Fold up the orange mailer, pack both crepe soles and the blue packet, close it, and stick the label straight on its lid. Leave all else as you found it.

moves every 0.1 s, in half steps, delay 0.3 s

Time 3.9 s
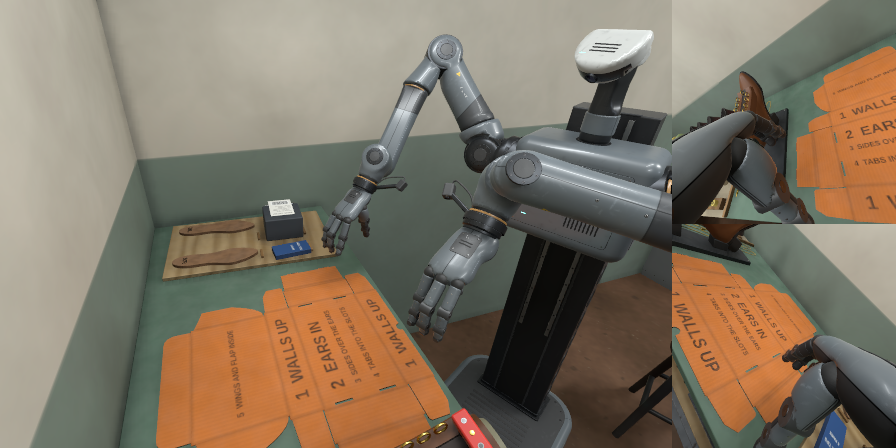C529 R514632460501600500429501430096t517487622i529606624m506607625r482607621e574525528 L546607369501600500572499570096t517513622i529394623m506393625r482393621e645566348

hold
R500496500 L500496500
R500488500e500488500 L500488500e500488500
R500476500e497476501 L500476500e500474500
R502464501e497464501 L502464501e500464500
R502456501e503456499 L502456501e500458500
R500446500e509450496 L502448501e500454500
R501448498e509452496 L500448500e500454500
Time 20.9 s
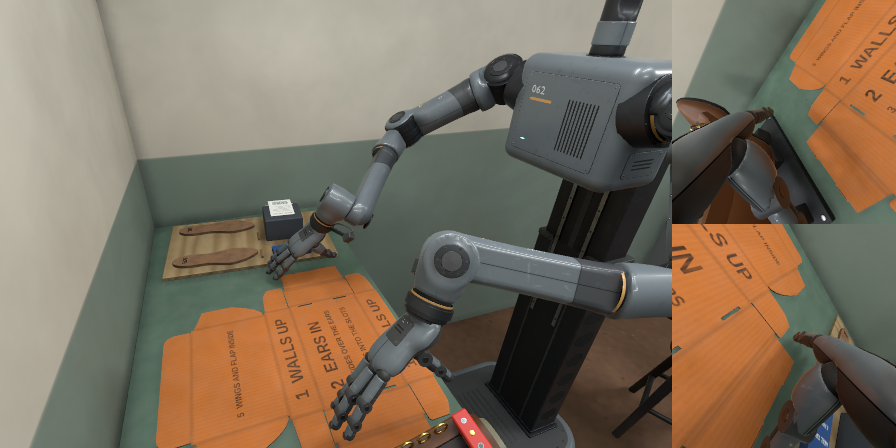C529 R485656462507594534408519467096t515470613i533640600m506653601r478641601e553575524 L528631341527594479592481533096t515528615i533358597m506347601r478359600e627583353

R502516501 L496592498500500500500
R502516501 L500582500
R500518500 L502568501
R520516510i500501498 L520546510499502502500
R550512525502504496500i500502497e512500542 L545520527500506500500
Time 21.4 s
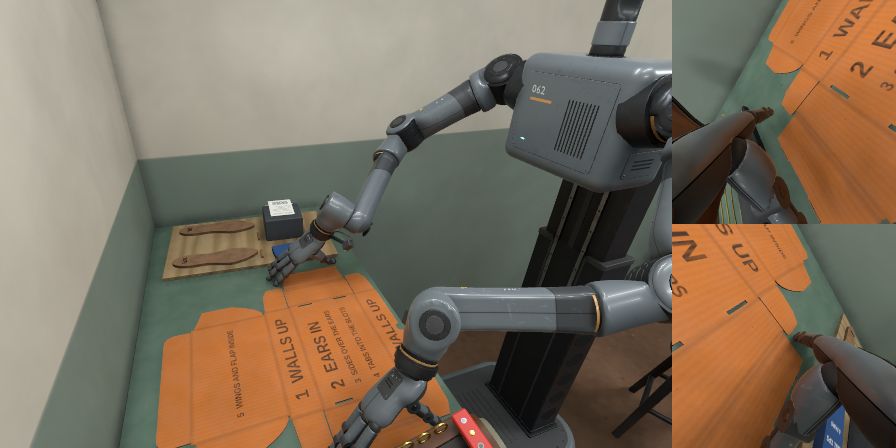C529 R485661462507594533408519467096t515470613i533640600m506653601r478641601e554577522 L527657340528594479592480533096t515528615i533358597m506347601r478359600e625589360

R572508536i500501499e518498558 L568508539500506500500i500501500
R580506542502506496500i499494506m500499502e525500562 L578504541501506498500m500501502
R581506543502506496500i499491510m500497504e529498559 L578504541502508496500m500502503
R579506539502506496500m500496505e529496555 L575504542500508496500i500499499
R579508539i499492508m500495505 L563504534i500497496m500500499
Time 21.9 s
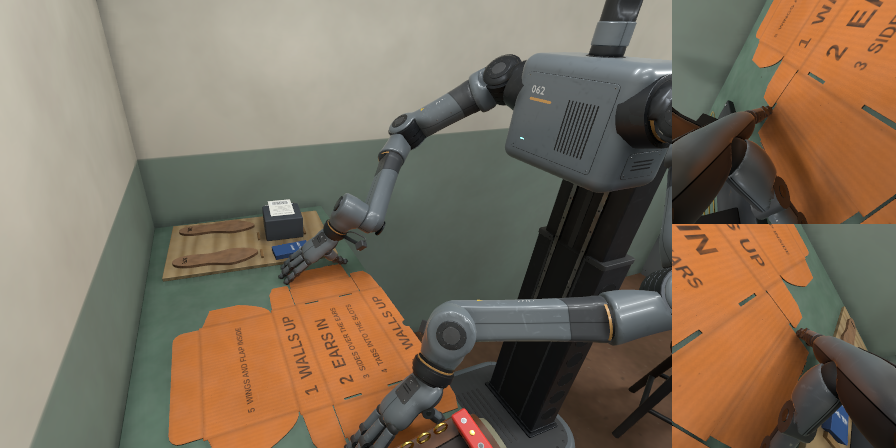C529 R495662467507594533407518468096t515470613i534646593m506654599r478641601e557577530 L537662346525594477594483530096t515528615i534356595m506346600r478359600e634592360

R580508542503504495500i499493507 L546504521501502494500i500496495m500497495e537496489
R569508537504504493500i499494507m500498502 L523492507m500496494
R549510522i499496505m500501499 L500470500i500499499m500499497
R526498511i500496505m500503497 L487458521504502502500i500503504m500501502
R503478504i499493507m500504495 L493464559511502510500i499505506m500503504
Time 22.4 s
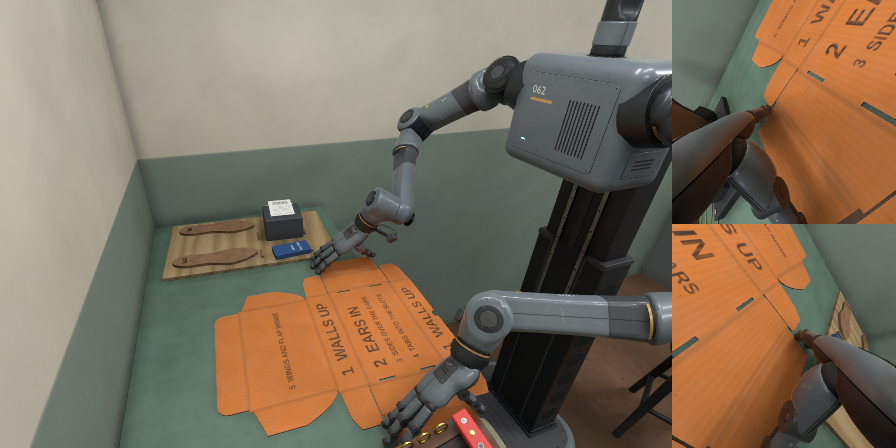C529 R516661477507595531405516473096t515470613i533641598m506651604r478641601e565576546 L553662354524594476595482526096t515528615i534353592m506345599r478359600e651593357

R484464505503494495500i499493507m500503497 L502474590513504515500m500503504
R473464509497480496500i500499501m500500499 L504476598513504518500i500501501
R467472512496468496500i500503497m500498502 L503482600513504518500
R464476513496466496500i500504496m500498502e490454520 L499492600511504514500
R461478512495466497500i500503497e489454517 L495500600509506513500
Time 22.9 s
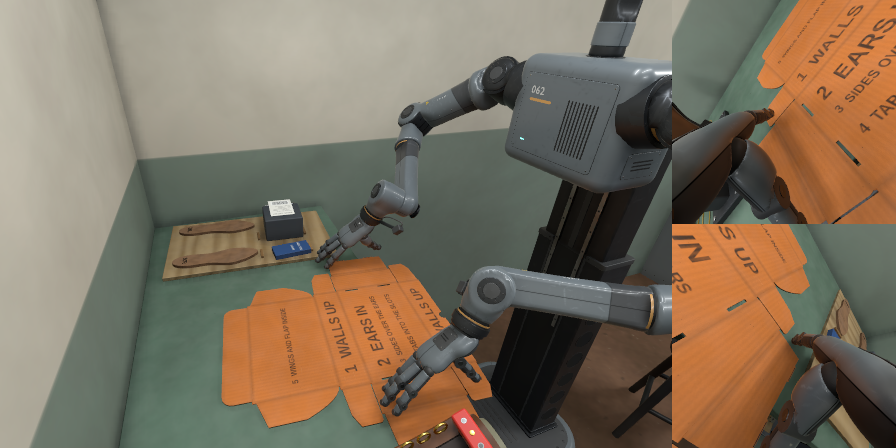C529 R517656479508594533407519469096t515470613i532635605m506655599r478641601e567573550 L552654369516597483597488522096t515528615i533360600m506347601r478359600e654594358

R459478511493466496500 L493508599508506511500
R459478511493466496500 L494510597506506510500e493522537
R458478508495466497500 L494510597505506512500e491520536
R458480508495466497500i500500499 L494510597505506512500
R456482507495466497500 L494510597507506513500
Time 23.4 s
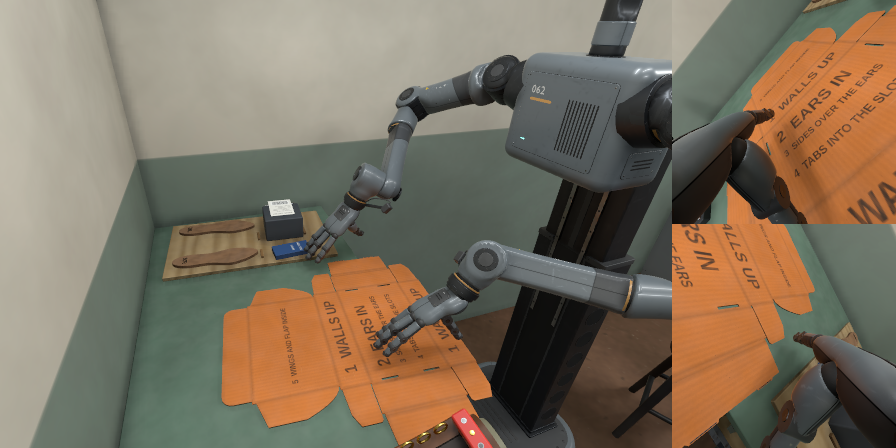C529 R507650482502596529423520440096t515470613i533640600m506653601r478641601e564562555 L551653396503600491599499517096t515528615i533360600m506347601r478359600e657601368

R455490504495466497500i500500499 L494510597507506513500
R456496503497466496500 L495512598506506510500
R457502501499466497500 L495508576504506509500
R455506500499466497500 L498504535
R456510498499466497500
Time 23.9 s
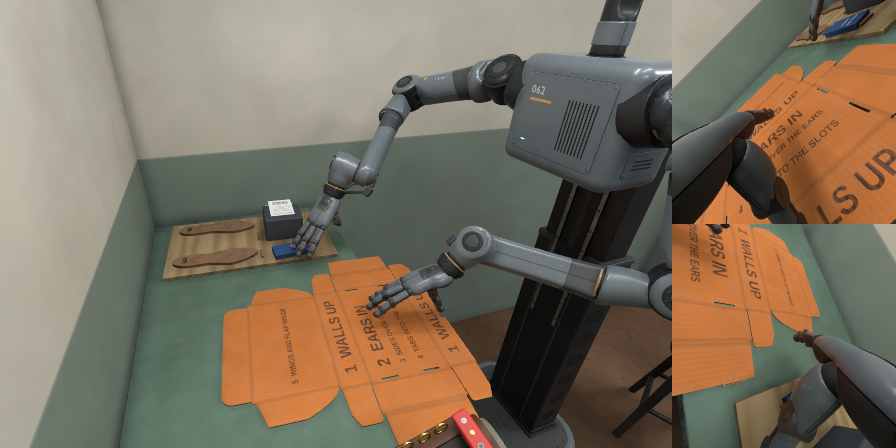C529 R495646484495597524447518417096t515470613i533640600m506653601r478641601e560553555 L548655424491600497599509512096t515528615i533359599m506347601r478359600e655606380

R456512494499466497500
R455512491499466497500
R455512491499464497500
R455512491501464498500
R456514489500466500500
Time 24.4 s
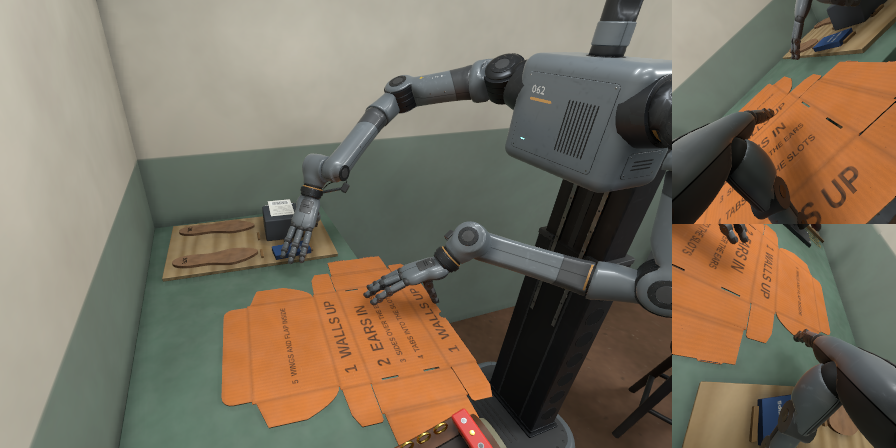C529 R482649483491597521477518405096t515470613i533640599m506653601r478641601e552552545 L548656431488599498599512510096t515528615i533359599m506347601r478359600e654608385

R467510490498474499500
R487504496500486500500
hold
hold
hold
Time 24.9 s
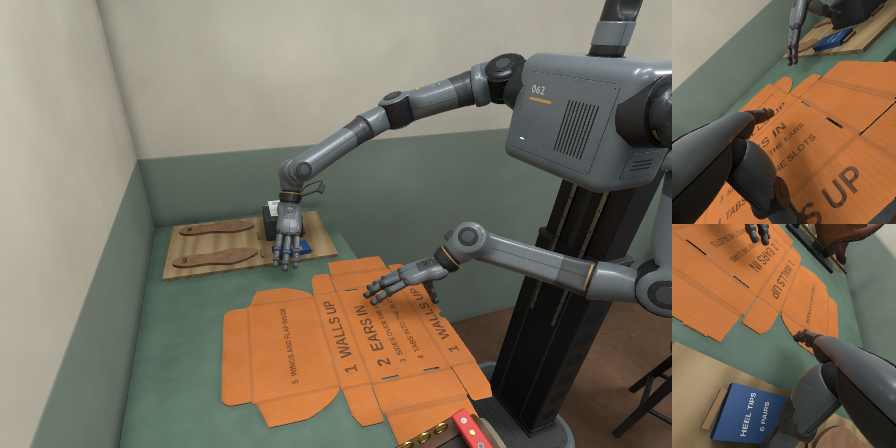C529 R471652480487598517506517402096t515470613i533640599m506653601r478641601e546561526 L548656431488599498599512510096t515528615i533359599m506347601r478359600e654608385

hold
hold
L499500497
R500500500
hold
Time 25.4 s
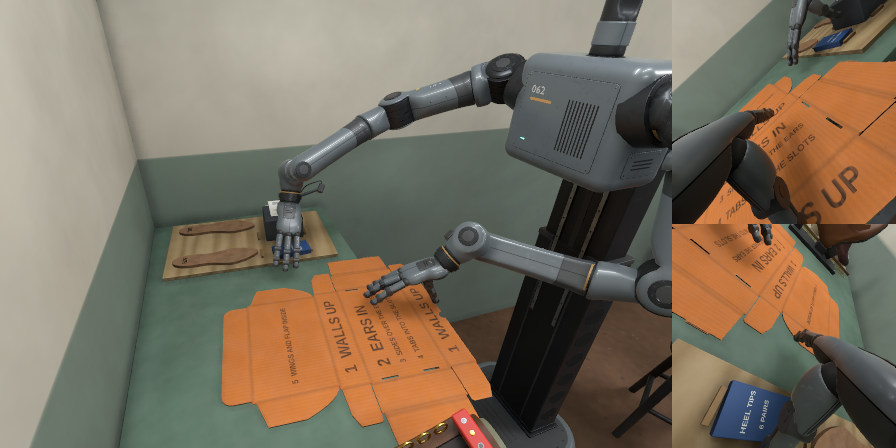C529 R471652480486598517506518402096t515470613i533640599m506653601r478641601e546561526 L548656431488599498599512510096t515528615i533359599m506347601r478359600e654608385

hold
R509506500498508499500 L496514496500500509500
R516514499498518499500e506494523 L493528492500502518500e513498491
R521516499498520499500 L499528493499502524500
R519512498498518499500 L504522497496500530500t500503498
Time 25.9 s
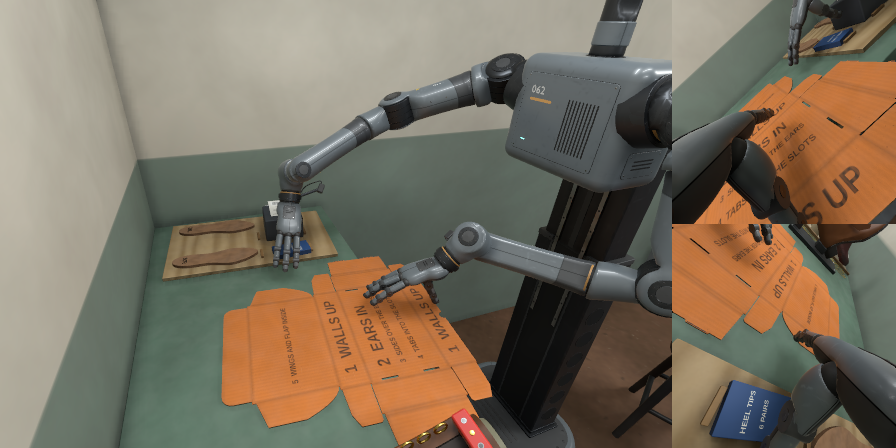C529 R471652480487598517505518402096t515470613i533640599m506653601r478641601e546561526 L548656431487599498599513510096t515528615i533359599m506347601r478359600e654608385

R513508500498510499500 L505522498497500532500
R504504496 L504522500498502530500
R502510470497500501500 L504516500499502520500
R503518441493498501500 L502506501
R505518428491496500500 Lt499500500
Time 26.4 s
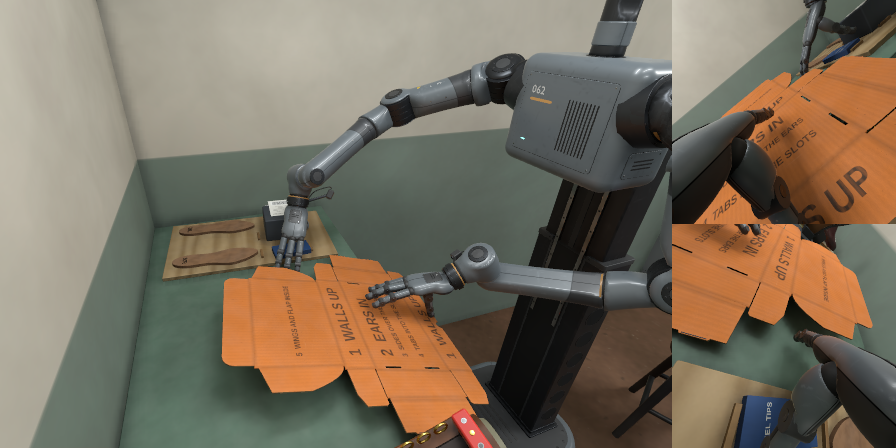C529 R476655480490598517491516402096t515470613i533640599m506653601r478641601e548560532 L547663429463593496592537509096t515531613i533359599m506347601r478359600e660608386

R506518429492494498500 Lt500499500
R508516430491494500500 Lt500499501
R511518434489496499500e498518454 L498500499499500497500t500498501
R508516457t501503503 L495504497500500487500
R504516478494498499500 L490508497503500477500t500498501
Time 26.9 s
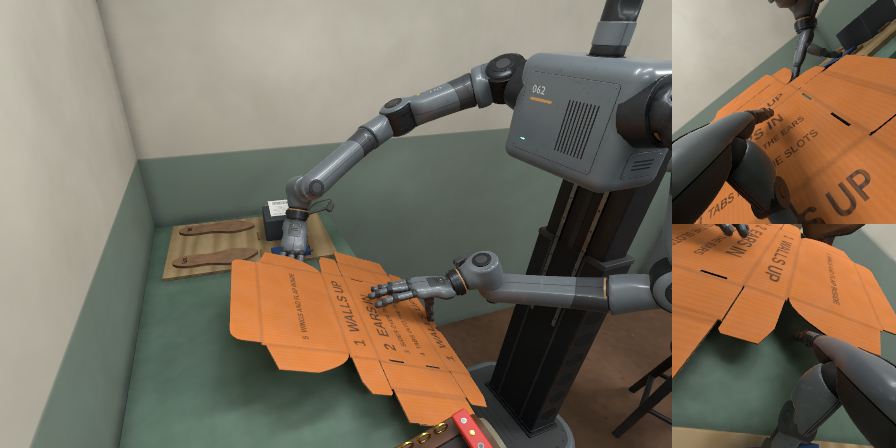C529 R477659462489599510495510401096t514466610i533640599m506653601r478641601e547566521 L547664430457590497590543508096t515531612i533359599m506347601r478359600e662608387

Rt501504504 L489508499503500472500t500499501
Rt501505504 L490508502501500471500t500501500
R500512509t500506504 L494506504502500470500
Rt500506503i500498503 L494508504503500468500t500499500m500503504r500502502
Rt500502501i500496504 L492510503503500468500r500503503
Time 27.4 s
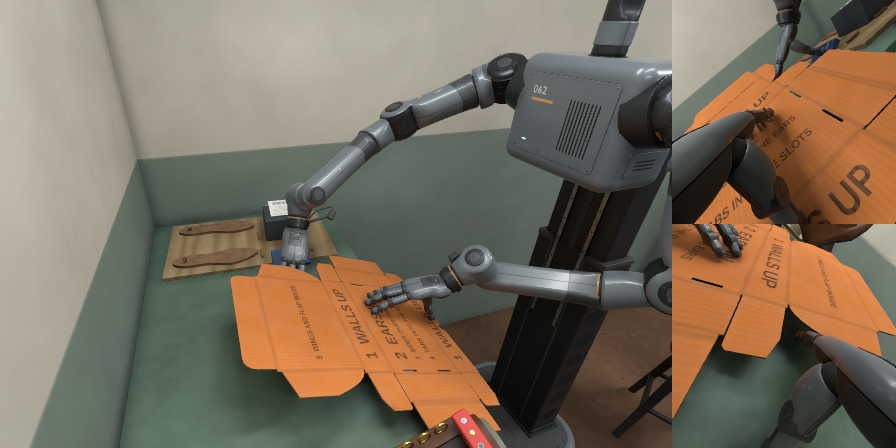C529 R478659455489599509496509400096t515468612i533640600m506653601r478641601e546566516 L547665429474596498596526509096t515529614i533358598m506347601r478358600e659608387

R498514508t501501501i500496504 L492512503504502466500m500504505r500504504
Rt501500500i500500501 L496516503505502464500t499502499m500504505r501505505
R499510511i500503498 L500518504504502466500t499503498m500504505r501506506
Rt501501501i501507493 L500520504502504474500
Rt501501501
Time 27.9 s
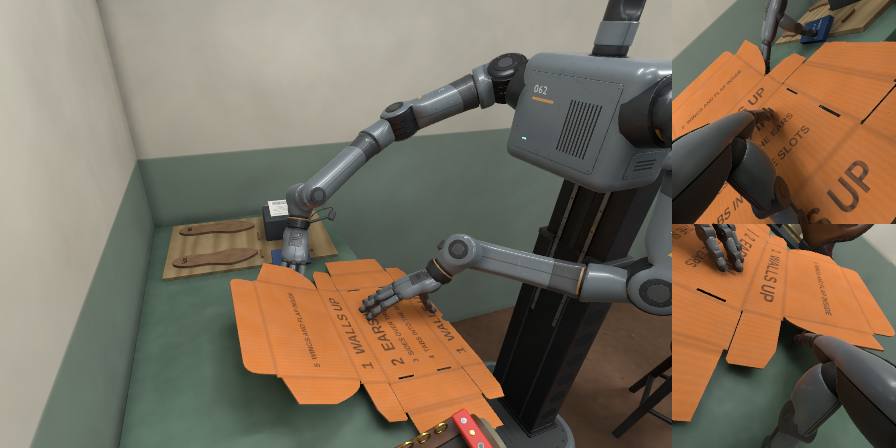C529 R478660455489599509496509400096t514470613i532634605m506653601r478641601e546566516 L547664429498600500599502510096t516530613i533358598m506345599r478358599e650608387

Rt501500501m500502498 Lt500498502i500498498m500503504r500501501
Rt501501501i500504496m500503497 Li500496495m500506506r500502502
R499510506492498498500m500504496 Lm500509510r500503503
R505500489489490495500t501501501 Lt500498501r501506506
R511488474486482493500i500504495 Lt500498501i500502502m500509510r501508508
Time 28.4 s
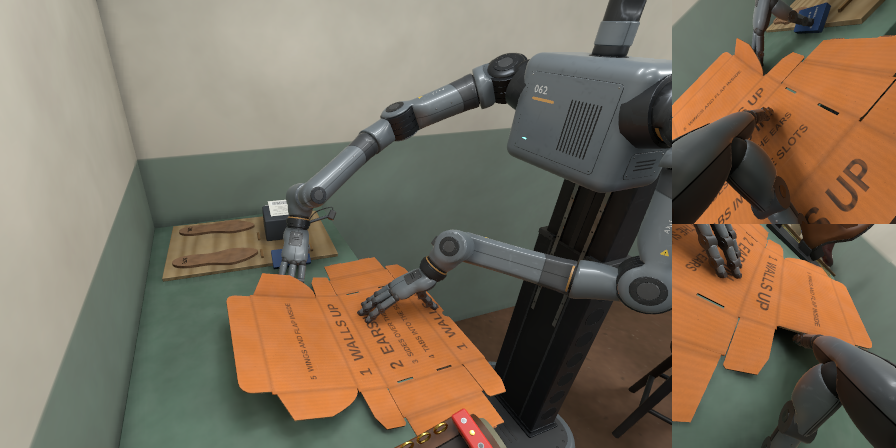C529 R478659455489599509495509400096t514470613i533639601m506653601r478641601e546566516 L547664429507600501599493510096t515531613i533356596m506344597r478357598e645608388

R514470462483476489500t501502501i500504495 Li500503504m500509510
R521454459484472487500t500499499i500504495m500503496 L504520502
R524440470490470488500t500498498i501504495m500502497 L506520496504504488500e486496493
R529432479496468489500t500498499i501507493m500501499 L507520499504504488500
R531434491504466496500i501509491m500499502 L506522501
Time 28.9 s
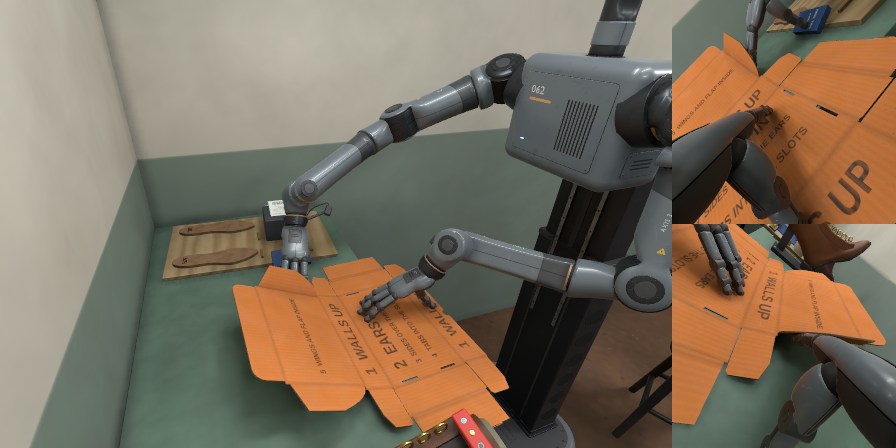C529 R480656452495600502507502400096t515472615i532635605m506655600r478641601e546567513 L546664430507600500599493510096t516531612i533356596m506346599r479359600e645608388

R534438499513468502500m500497504e488456537
R543448504518472504500i501509491m500499502 Lt498501499i500501501m500502503r500499500
R548464511520474505500i501509490m500501498 Lm500503505r500499499
R555492519514482503500i501506493m500502497 L506524501502504492500i500501501
R560516523506490501500i500503496m500499501 L504526502501500494500i500503503m500507509r500500499
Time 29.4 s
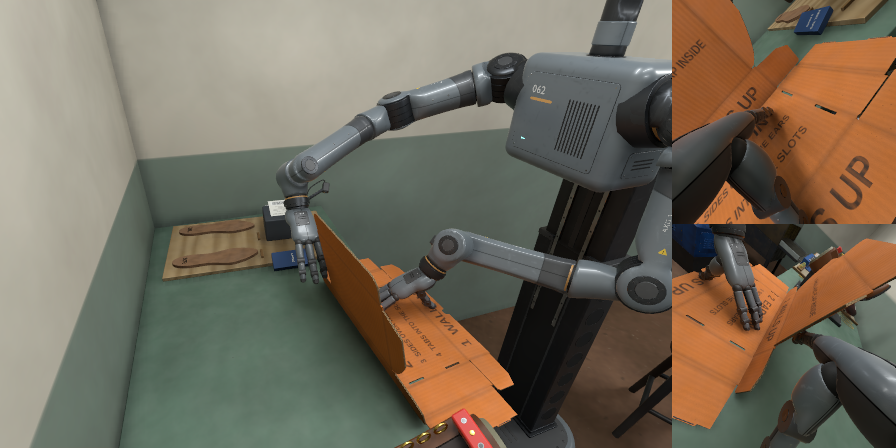C529 R489638450496600508536509407096t515471614i533639600m506654601r478641601e543557519 L546664429507600500599493512096t516530613i533358597m506345599r478359600e645608387

R557534524503494499500i500499502 L506526501502498496500m500507508r500502502
R550540521i500497505m500498503 L508528497501496498500i499504505m500504505r500504504
R541544516500496500500 L509530496501496498500
R531546513i499491510e508508515 L511532496501494498500
R526546511m500501499 L513532496501492498500
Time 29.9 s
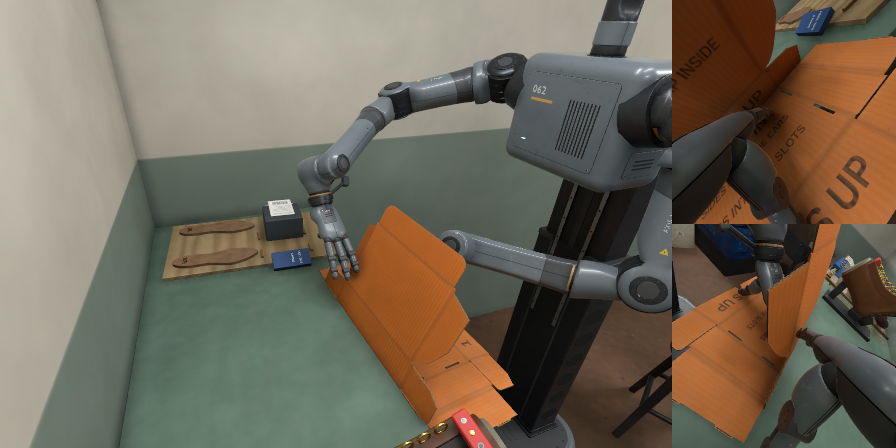C529 R505642456494599514544515412096t515471614i534644595m506654601r478641601e546555531 L546665430504600500599496514096t513532611i533359599m506345599r478358599e647608388

R521546508i499491509m500502497 L513534496501492498500t503499502i500498497m500497496r500501502
R514540507 L511532492t503499502i500496496m500496495r500502503
Ri499491510 L509530491500494496500i500496495m500496494r501504505
R508526502i499491510m500503496 Lt503497503i500497496m500497495r501507507
R506520501i499491510 Lt503497502i500500499r501507507
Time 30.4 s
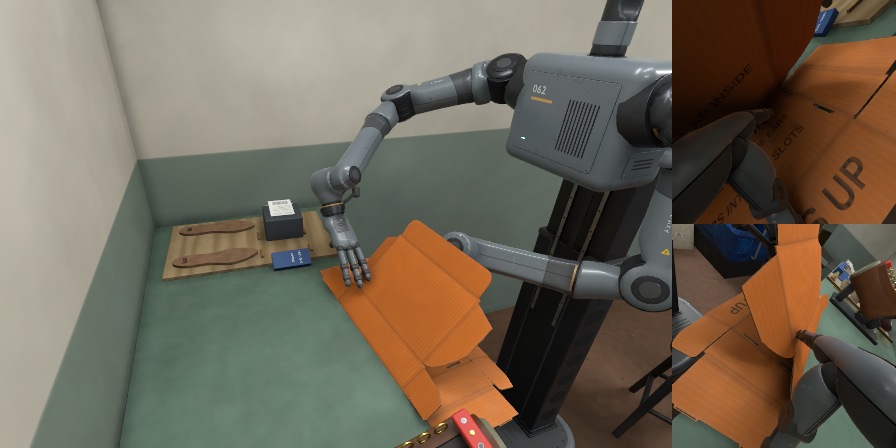C529 R511649458495599509543511410096t515471614i534644595m506654601r478641601e548558534 L547666430501600500599499516096t512532611i533357596m506342595r478355597e649609389

R497502496 L504520491504496493500t503497503i500501502r501507508
R486482493i499491510 L506516492503496490500
R473466491i499491509 L506512492504496488500t502499501i500503503m500503504r501506507
R462456490509496504500i499492508 L504510493504494487500t502500500i499506508m500504507r501506507
R453452487505500503500i500497502 L504510496504494487500t501500500i499509510m500505507
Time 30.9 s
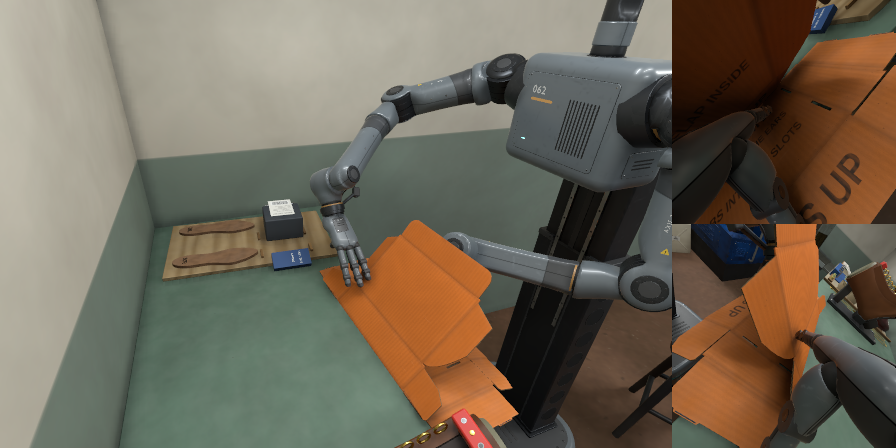C529 R510648457496599510543510411096t515471614i533642597m506655599r478641601e548558534 L548666430503600500599497516096t513530613i534354593m506340593r478354595e648609389

R447458485504502502500i500502498 L507512495503496486500i499509509m500505506r501507508
R443470480502506501500i501505495m500501499 L507514495t501499501i499509510m500508511
R442480478502508501500i501507492e486492453 Li499509509m500509511r501507508
R444496478502510501500i501507492e488496447 L510518494
R445506484499514502500i501506493
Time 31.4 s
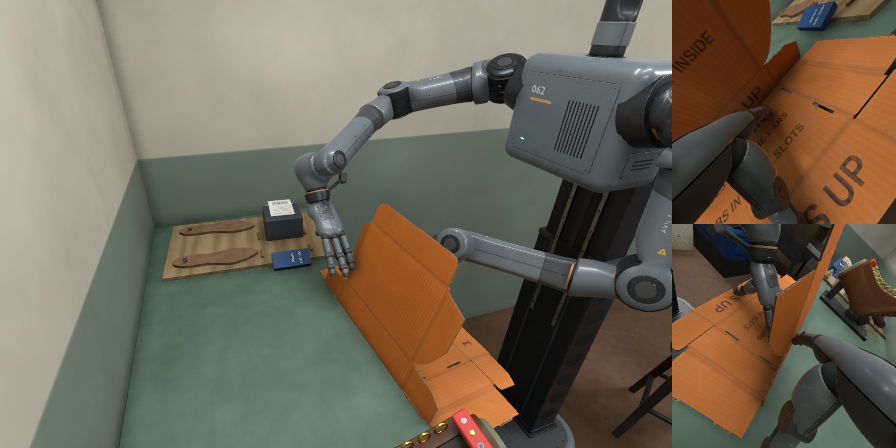C529 R499636454494599514543515411096t515471614i532636604m506655599r478641601e545554529 L548664430508600501598492517096t515529614i533358597m506342595r478355597e647609390

R448512501499516502500i500501500m500499501 Lt500501499i500501501m500503504r500498497
R452514521500514500500i500497504 Lm500504504r500496495
R460510554498514499500m500499501 Lt500499500i500501502m500505505
R467504580496512500500m500498502 Lt500500501i499504505m500506507r500498497
R469504594496512500500i500499501 Lt500501500i499507508m500509511r500499498
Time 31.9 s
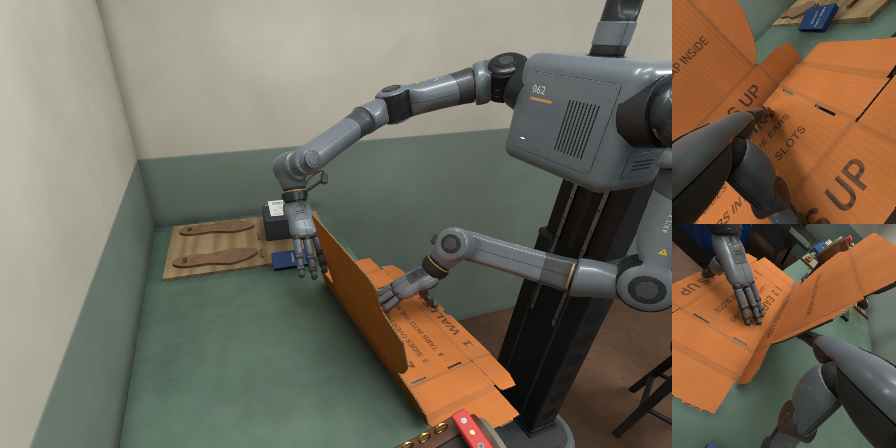C529 R484636452496599515532516406096t515471614i533644595m506655599r478641601e542555516 L548664430507600501598493517096t515530613i533359598m506343597r478356598e647609390

R472504587497510501500i500499501 Lr500502502
R481502551498506499500e504494518
R492502516 Lt500503498i500498498m500505506r501505506
Li500496495m500508509
Lt500503498m500510511
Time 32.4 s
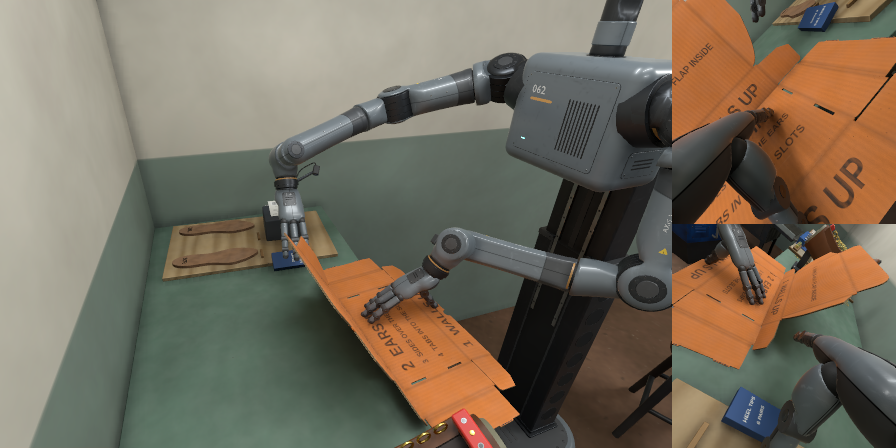C529 R476637473498599512521512403096t515471614i533640600m506653601r478641601e544556523 L548664430507600502598492517096t515528614i533359599m506344597r478355595e647609390

Li500497496m500510511r501506507
Li500498497r501509509
R497502496 L506518496i500501501r501510510
Li500502502
Lt499500500m500509510r501510509
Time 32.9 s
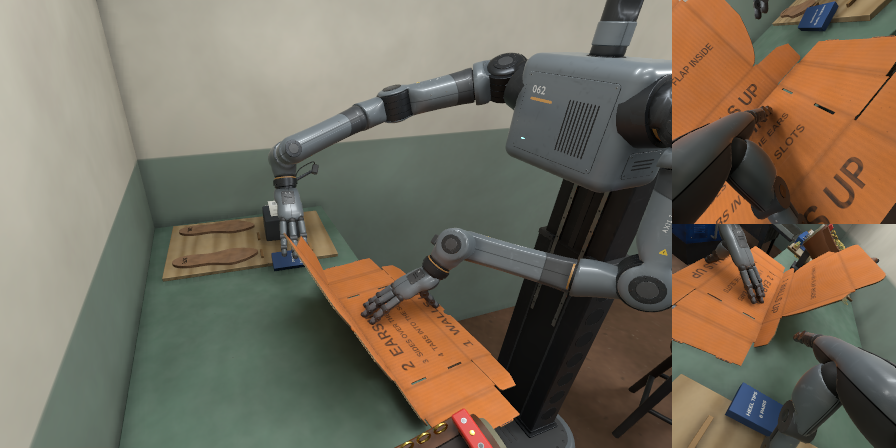C529 R476637474498599512521512403096t515471614i533640600m506653601r478641601e544555522 L548664430507600501598493517096t515531613i534355595m506344597r478356598e647609390

R498502499 Lt500499500i500498498
Li500496495m500508509
Lr501510509
R521496495t502516508i497476519m500461521r503474518 L517502493m500507508
R558490487496496500500i497471522 L532472489503500490500t500501500i500502502
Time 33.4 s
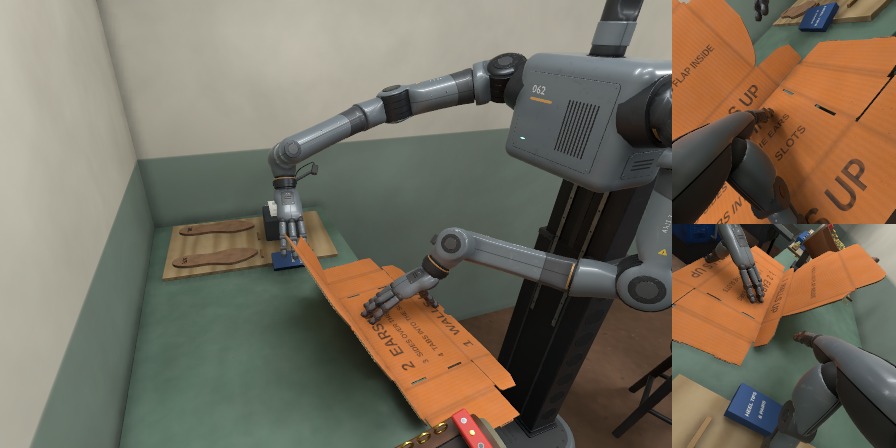C529 R475638473498599512521512403096t515471614i533640600m506653601r478641601e543556522 L548664430507600501598493517096t515531613i533358597m506345598r478358600e647609390

R589488484492494498500 L554458482504508493500i500503504m500506507r501507506
R601484481490494497500i498483508m500483505r501485506e529476581 L580462475503520499500m500501502r500498498e568482445
R602484475492494498500m500491503r501490503 L599480467502530501500t500501500m500497497r499493494e586468427
R598490462492496498500 L604496463502534501500t501500500m500496496r499493493e592454423
R589498448493496496500 L600504461501536503500t500501499m500497496r499495495e590442422
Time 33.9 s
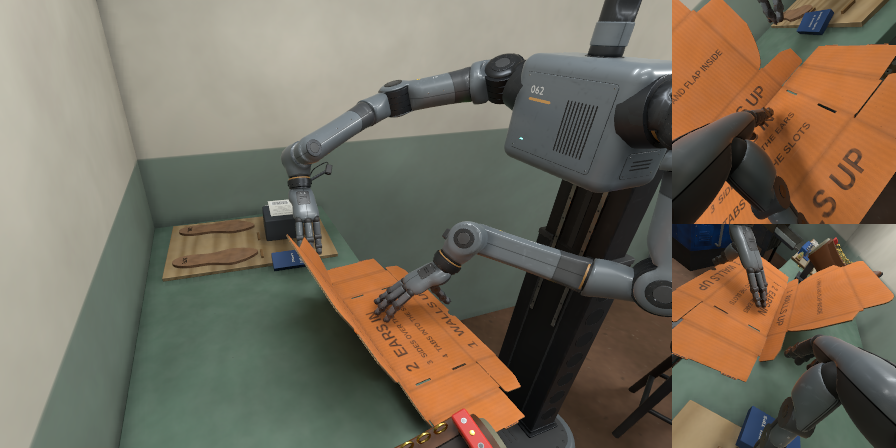C529 R489636470498600508524509403096t517486621i530611621m506615622r481616618e547554534 L556658427509600501599491512096t515530613i533358598m506352606r479367608e653608386

R577506436 L598506462501536503500e583430423
R570510428496500498500 L597506463501536503500e573418425
R567510424 L595504463503536504500
R566512421496498498500 L594506460503536504500
R562518421 L589506460501534503500
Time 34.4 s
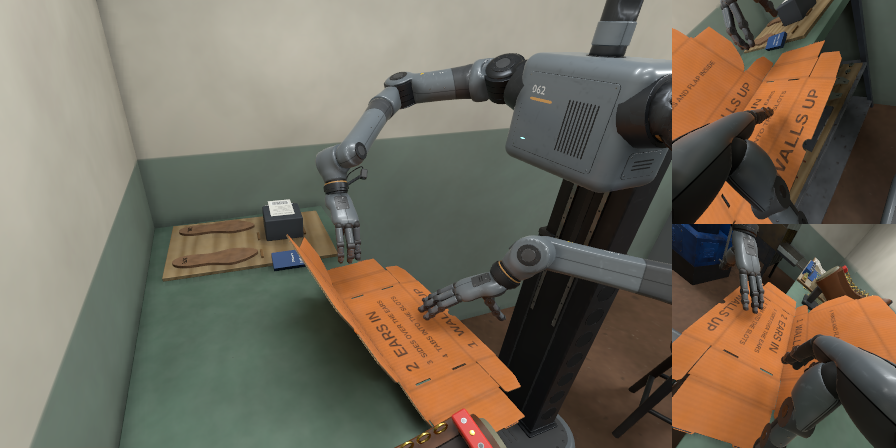C529 R514635457500600503527503404096t517487622i529602625m506607624r482607621e551550545 L584657417506600500598494479096t515530613i533358598m506348602r479359600e677595366

R556526419497500501500 L586508463501534503500
R547530416 L581512464503536504500
R543536414 L566526466505534507500
R539540414e490536430 L536554473510530512500
R532542427 L506580479515528514500
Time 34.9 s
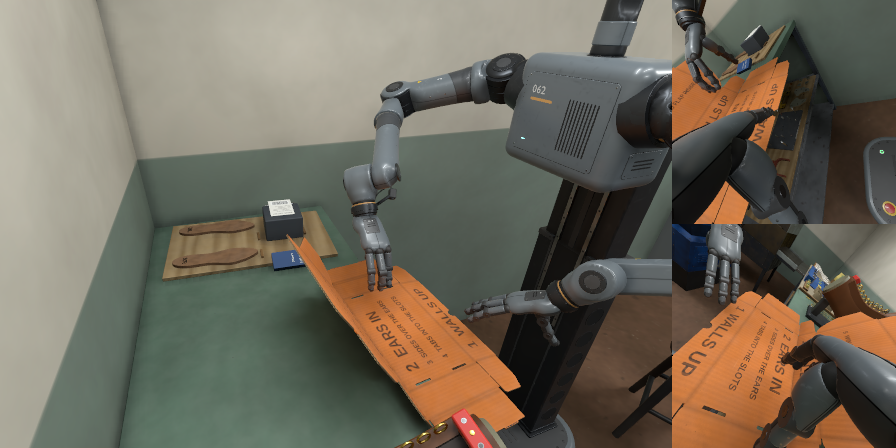C529 R531639435500600501527501404096t517487622i529602625m506607625r482607621e548555536 L609658407501600500585499447096t515531613i533358598m506348602r478359600e691568349

R520546452 L486596484518526518500
R510550476 L465584489517520515500
R504548493 L448548496511510510500
R501548503 L436516497504504504500
R500548504 L435502496502500501500
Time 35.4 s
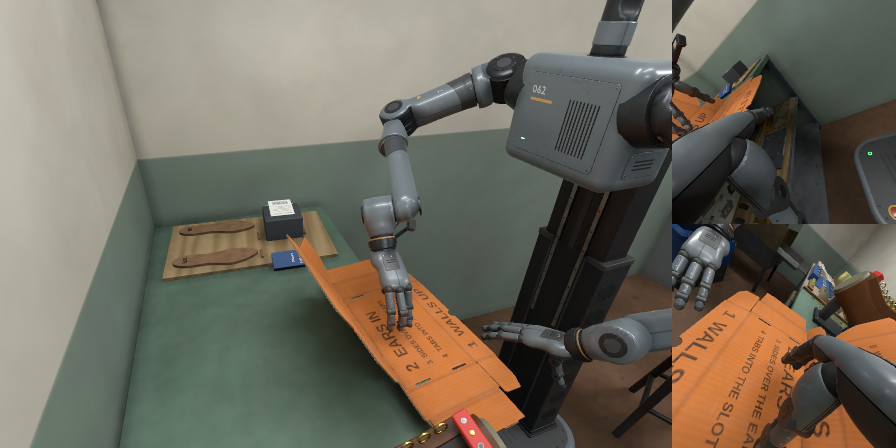C529 R539651416500600501527501404096t517487622i529602625m506607625r482607621e547566519 L614677401489599513566517427096t515531613i533358598m506348602r478359600e685566345

R499538502 L452484498
R504530504 L483458503
Ri501505498m500497502 L498438504496498496500r500498499
L500426500490500488500r500498498
R505526507508498497500i501506498 L484418492485500486500r500496496
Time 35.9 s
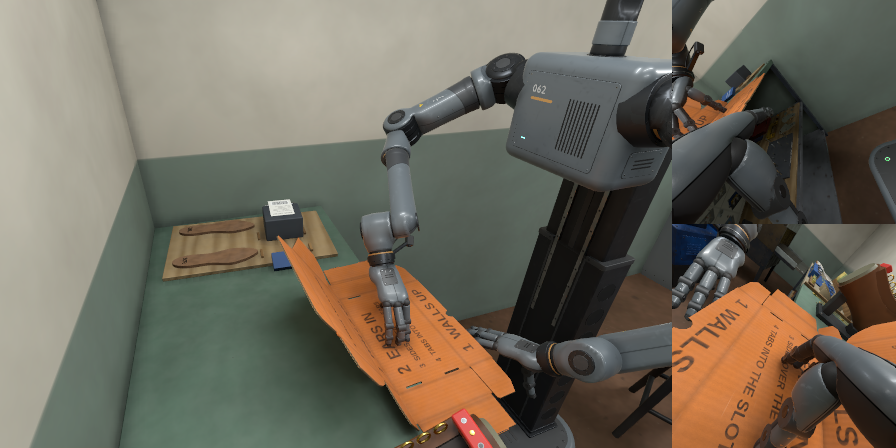C529 R539659415499600497527497404096t517486622i529602625m506609623r482607621e549571516 L601679400486598516563522425096t515531613i533358598m506348602r479361602e671573343

Rt501502501i501507498m500497503 L465418485481498484500r499494493
Ri501507498m500496503 L452424480479498480500e421418465
Ri500502499 L443438476477498479500r499492491e420434478
R504528509t501503501i500499500 L440458477477498479500r499492491e421454487
Ri500498501 L440476477479498480500r499492490e424474495
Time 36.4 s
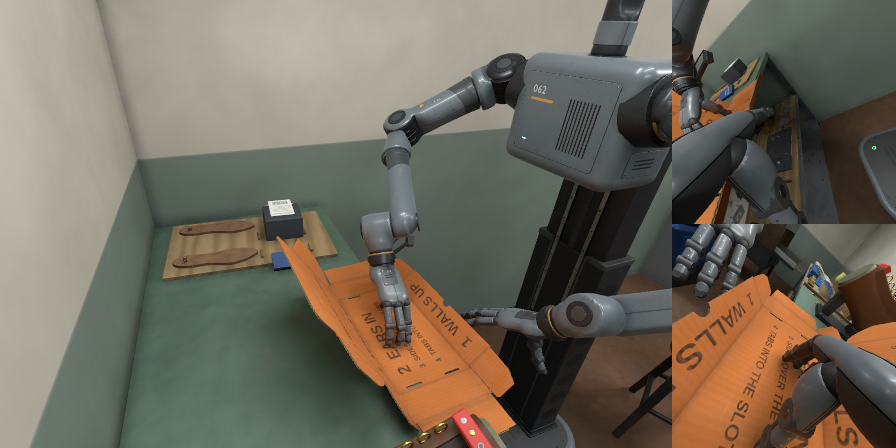C529 R539659415499600497526497404096t517486621i529607623m506608624r482607621e549572516 L598660398498600502565503424096t515531613i533358598m506348602r479362604e664556335

Rm500496502 L446492478482500482500r499492491
Rt501503501m500495502 L452508480487498487500
L462512487491498491500r500496495
L479508492r500501501
Rt501504501 L499502497500496500500
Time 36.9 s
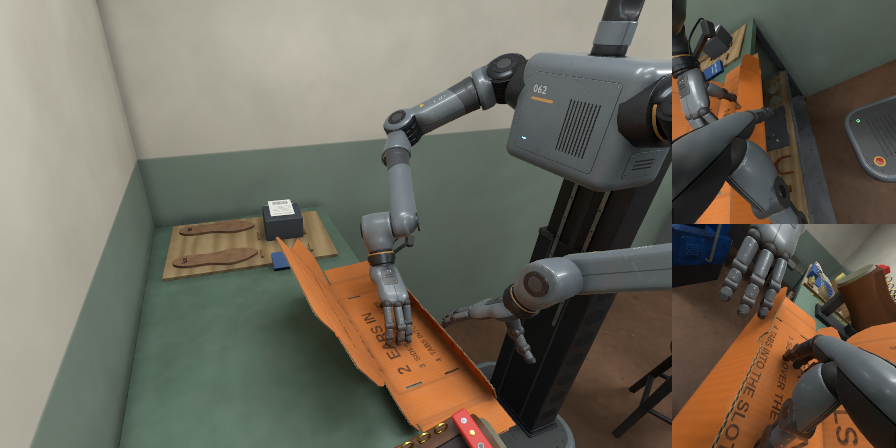C529 R539659415499600496526497404096t516486621i529607623m506609624r482607621e549572516 L586653392514597483562478425096t515531613i533358598m506347602r478355596e644545331

Rm500494503 L516496504505496503500r501507507
L530492508510496507500r501509510
Rt502505502 L538498513513496509500r501509510
Rm500493503 L543508513516498513500r501509508
Rt502506502 L543518513518498513500r501507506
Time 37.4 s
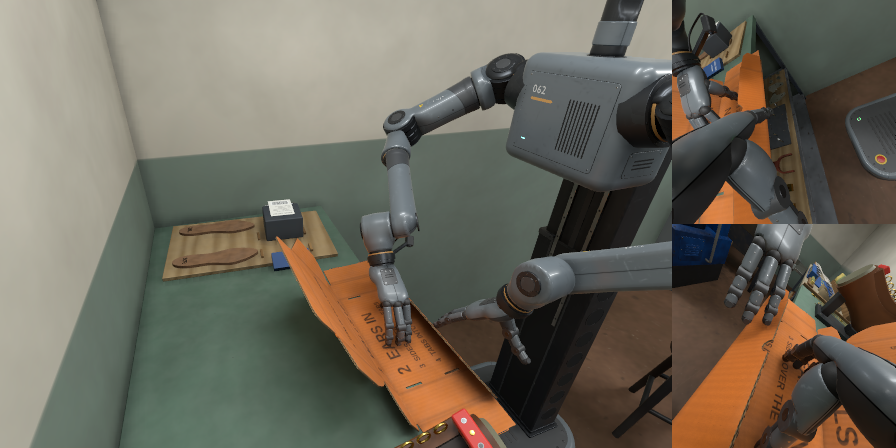C529 R539659415499600496527496404096t517486621i529607623m506609624r482607621e549572516 L585652392513598484562479425096t515531613i533358598m506347602r478356597e642545332

L541528516518498513500r500501501
Rm500493502 L538538517518500513500r499495496
Rt502506502m500492502 L530536515516500513500r499493494
Rt502507502 L515520505
L501506498502500501500
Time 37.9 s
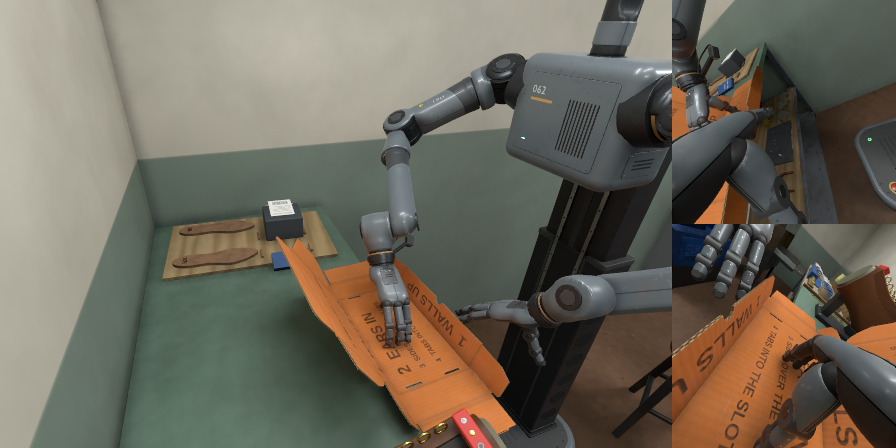C529 R539659415499600496527496404096t517487622i529607623m506608625r482607621e549572516 L596656397501600499565499424096t515531613i533358598m506347602r479365606e658549332

Rt502508502 L494502499r500499499
hold
Rt502509502m500491502
Rt501510502
Rt501510503
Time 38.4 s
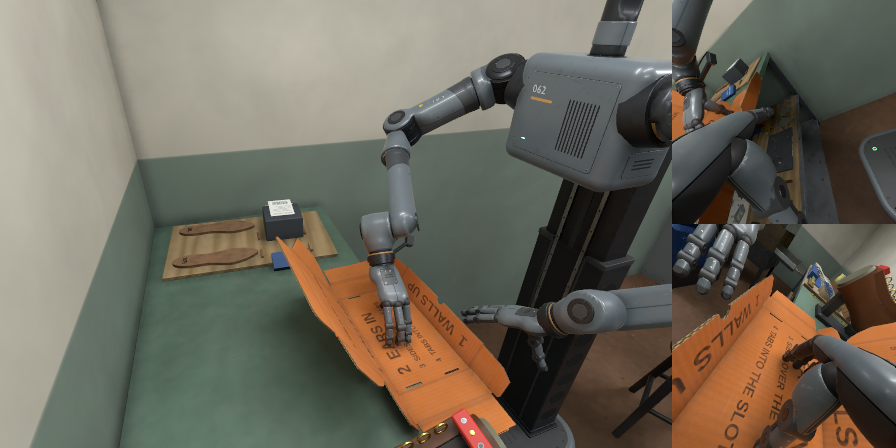C529 R539659415499600496527496404096t517486621i529607623m506608624r482607621e549572516 L599660399496600505565506424096t515531613i533358598m506347602r479359601e665555334

Rt501509502m500490503
Rt501507502
Rt501506501m500490503
Rt501505501
Rm500489503
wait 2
Rm500488503
L496498494500498500500t502480510i498512512m500521516r502524516
L494480481504486502500t502475511i495544527m500554523r504542520
L490462466506472505500t502474509i495546525m500554519r504542517
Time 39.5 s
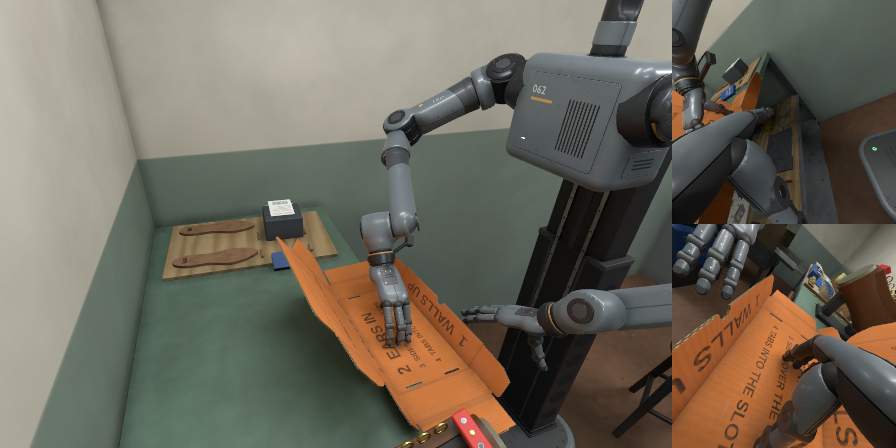C529 R539659415499600497527497404096t517488622i529607623m506608624r482607621e549572516 L599660399496600505565506424096t515531613i533358598m506347602r478359601e665555334

Rm500487503 L492456458505466507500t500484503i496536514
L495454457504464506500t500488501i498521503m500513501r501514501
Rt500504500 L495456457504464506500i499515500m500509500r501512500
L492460458505466507500i499512500m500512500r501511500
L486466462504466506500i499506500m500512500r501510500
